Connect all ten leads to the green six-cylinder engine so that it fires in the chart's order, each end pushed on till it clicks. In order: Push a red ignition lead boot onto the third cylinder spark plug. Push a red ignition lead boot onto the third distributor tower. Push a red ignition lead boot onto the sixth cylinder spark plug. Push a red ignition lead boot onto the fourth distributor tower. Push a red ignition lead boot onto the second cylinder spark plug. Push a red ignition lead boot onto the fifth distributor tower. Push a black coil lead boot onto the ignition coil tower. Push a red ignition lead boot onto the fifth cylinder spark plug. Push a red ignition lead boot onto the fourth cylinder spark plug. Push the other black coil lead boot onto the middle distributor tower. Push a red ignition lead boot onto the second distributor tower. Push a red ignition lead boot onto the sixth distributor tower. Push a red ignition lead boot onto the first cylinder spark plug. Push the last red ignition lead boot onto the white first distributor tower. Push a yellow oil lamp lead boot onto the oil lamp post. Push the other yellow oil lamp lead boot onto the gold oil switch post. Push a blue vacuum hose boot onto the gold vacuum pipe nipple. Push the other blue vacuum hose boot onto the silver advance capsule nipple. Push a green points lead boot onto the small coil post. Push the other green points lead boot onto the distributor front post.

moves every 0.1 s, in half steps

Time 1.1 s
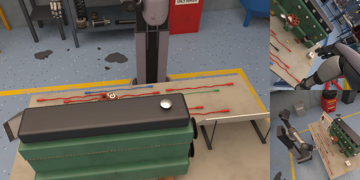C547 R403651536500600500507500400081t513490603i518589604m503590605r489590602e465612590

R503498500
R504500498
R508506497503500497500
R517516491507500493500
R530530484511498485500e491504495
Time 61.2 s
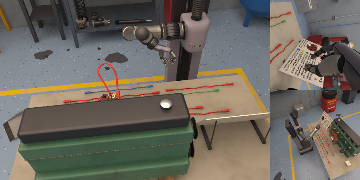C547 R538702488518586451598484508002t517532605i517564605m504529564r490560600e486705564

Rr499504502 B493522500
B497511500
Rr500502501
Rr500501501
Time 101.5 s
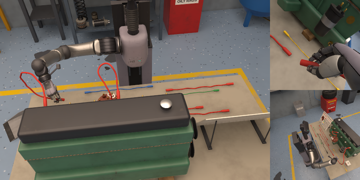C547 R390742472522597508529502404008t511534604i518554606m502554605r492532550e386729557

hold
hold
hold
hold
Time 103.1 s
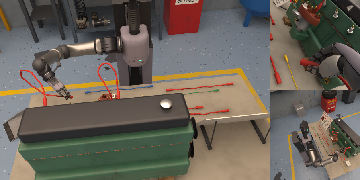C547 R406729463527596491564475427008t511533604i518554606m502554605r492532550e386724550

R557450468469458499500
R554450468470458500500
R555450469467458500500
R555452469469458501500
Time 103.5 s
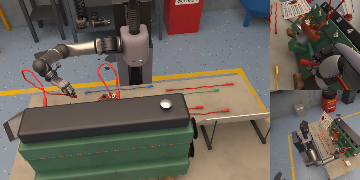C547 R414721458530594482578465448008t512533604i518554606m502554605r492532550e386718544

R557452468468458503500
R557452468468460503500
R557452468466460504500
R555452469468460506500
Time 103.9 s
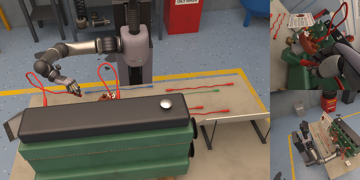C547 R423714453534590473587459473008t512533604i518554606m502554605r492532550e388711537

R555452469466460507500
R557452468466462507500
R557452468465462509500
R557450468465462509500
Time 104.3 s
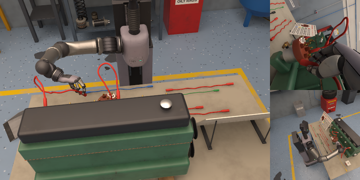C547 R431706447536586464592461499007t512534604i518554606m502553605r492532550e391704529

R558450469465462512500
R557452470465464512500
R558454469464464513500
R558460469464464513500
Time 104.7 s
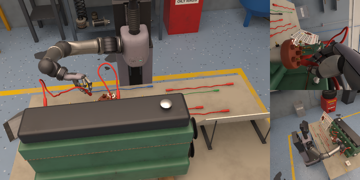C547 R440699442539581456592469525007t512533604i518554606m502553605r492532550e396698521

R559470468464466513500
R561488466464466516500
R562504465464466516500
R563518463463466517500
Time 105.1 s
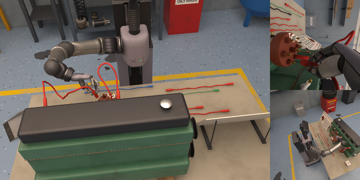C547 R449697436542575449587483546007t512533604i518554606m502553605r492532550e403694514

R561524466465470517500
R547520475474478511500
hold
hold
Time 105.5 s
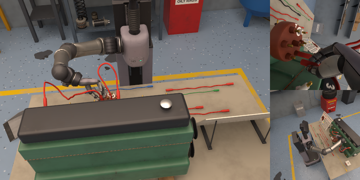C547 R455700432544571444582494557007t512533604i518554606m502553605r492532550e407693509

hold
R501498501499500501500
hold
hold
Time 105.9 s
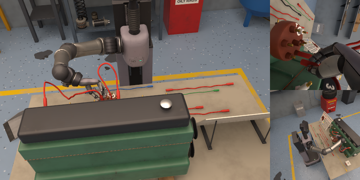C547 R456700432544570444582496558007t513533604i518554606m502553605r492532550e408693509

hold
R504500504505500515500
R507504504511500529500
R509506505512500535500
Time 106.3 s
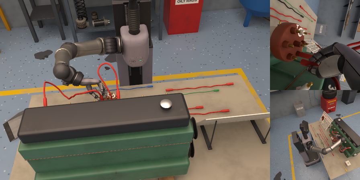C547 R456701432538575446582500558007t513533604i518554606m502553605r492532550e409691508

R507510504511500532500
R504512504
R503514503503500511500
R503514503
